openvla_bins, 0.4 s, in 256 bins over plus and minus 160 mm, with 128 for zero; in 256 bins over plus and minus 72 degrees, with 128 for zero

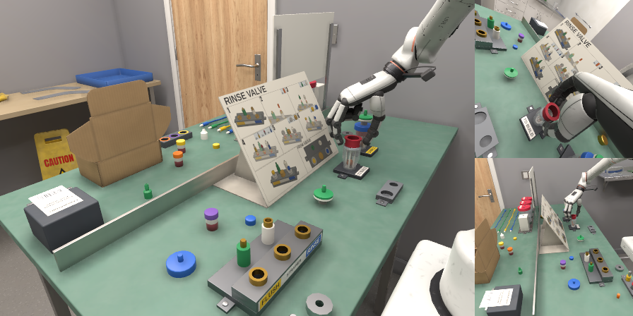R 337 -58 911, -1 90 43, -99 -7 13, 55, tips 21 28 176, 33 104 178, 9 104 178, -14 57 92, -31 56 83. Base. Camera 452, -3 -91 -42

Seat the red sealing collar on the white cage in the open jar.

128 112 121 126 129 125 102 128 128 128 128 128 128 128 128 128 128 128 129 128 128 128 128 128 128
